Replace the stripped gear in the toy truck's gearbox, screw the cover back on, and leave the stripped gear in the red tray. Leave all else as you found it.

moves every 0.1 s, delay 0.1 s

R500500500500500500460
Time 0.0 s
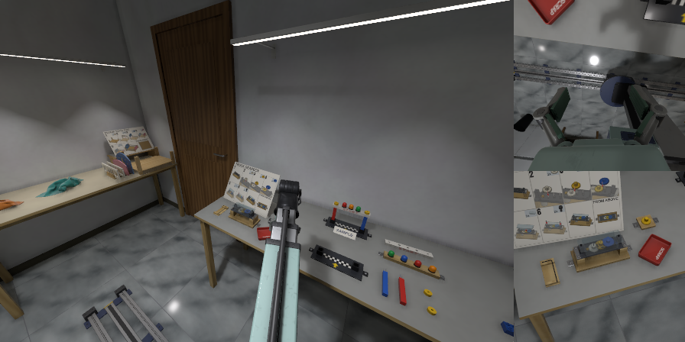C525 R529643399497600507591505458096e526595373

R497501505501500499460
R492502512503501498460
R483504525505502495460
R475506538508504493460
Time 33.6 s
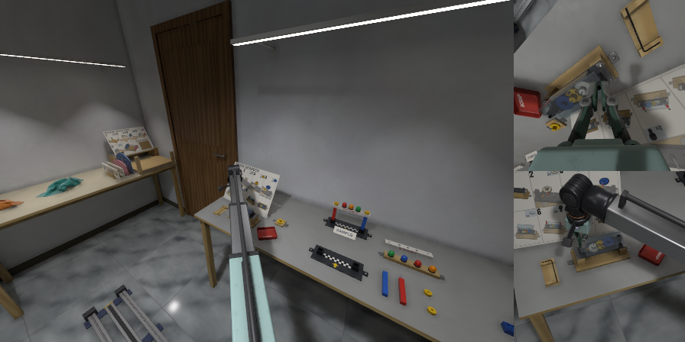C525 R468669500500600500452500588005e471614475

R500500500500433500500
R500500500500433500500
R500500500500432500500
R500500500500432500500
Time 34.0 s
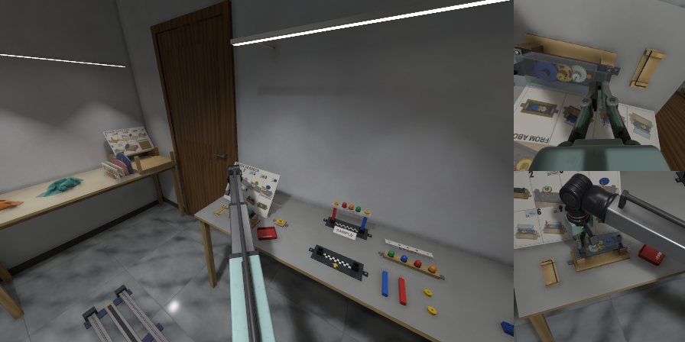C525 R467669500500600500401500514005e471614475

R500500500500432500500
R500500500500433500500
R500500500501433500500
R500500500501433500500
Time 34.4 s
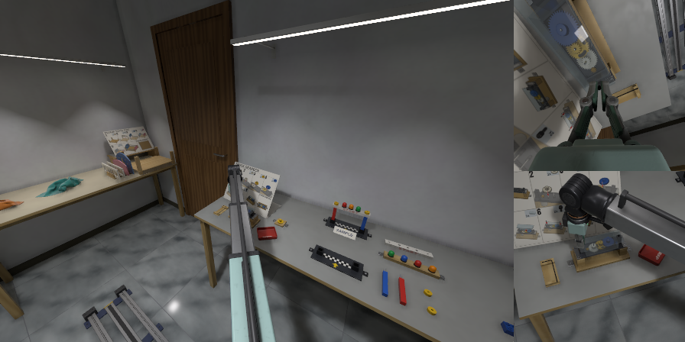C525 R467669500500600500417500444005e471614476

R500500500500432499500
R500501500500432499500
R500501500500432500500
R500501500500433500500
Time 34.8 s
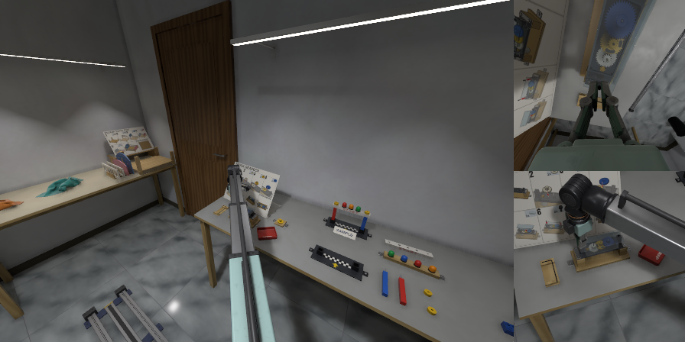C525 R467669500500600500485500401005e471614475

R500501500500433500500
R500501500500433500500
R500501500500432500500
R500501500500432500500
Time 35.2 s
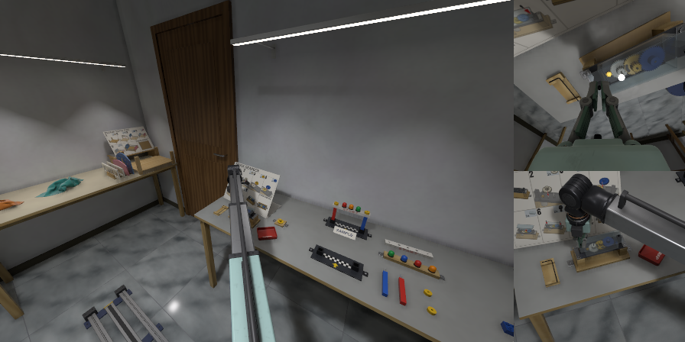C525 R467669500500600500570500429005e471614475

R500501500500436500500
R500501500500456500500
R500501500500478500500
hold
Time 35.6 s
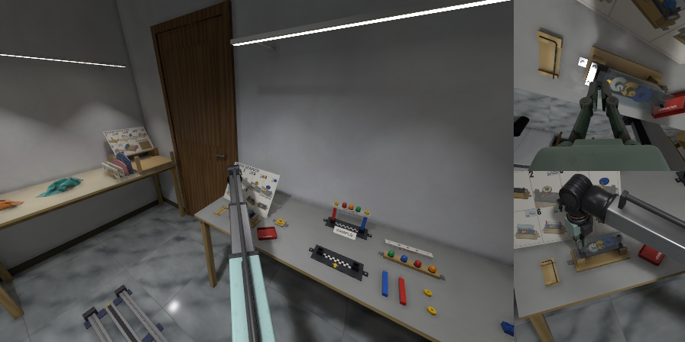C525 R467669500500600500599500485006e471614475

hold
R500501500500500500500
hold
R500501500500504500510
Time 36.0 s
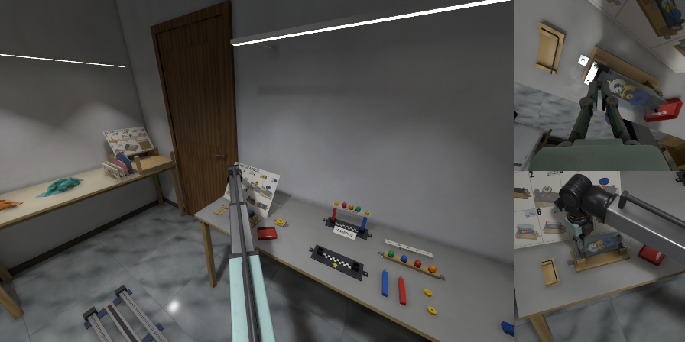C525 R467669500500600500600500491006e471614475

R500501500500523500507
R500501500500545500500
R500500501500561501500
R500500500500566500500
